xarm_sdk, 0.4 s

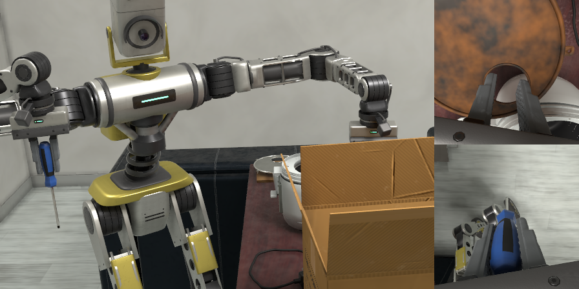R 298 -329 363, 0 0 -100, -33 -94 0, 24. L 449 423 216, -1 0 -100, -61 -79 1, 24. Base. Camera 1553 -581 817, -84 44 -33, 48 87 -7
right.set_servo_cartesian([298.4, -329.1, 363.4, -179.9, 0.0, -19.1])
right.set_gripper_position(185)
left.set_servo_cartesian([449.2, 422.7, 215.6, 179.7, 0.5, -37.7])
left.set_gripper_position(187)
base.move(0.0, 0.0, 0.0)

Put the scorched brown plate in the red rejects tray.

right.set_servo_cartesian([298.2, -329.0, 363.4, -179.9, 0.0, -19.1])
right.set_gripper_position(0)
left.set_servo_cartesian([513.2, 418.2, 149.2, 180.1, 0.0, -15.0])
left.set_gripper_position(253)
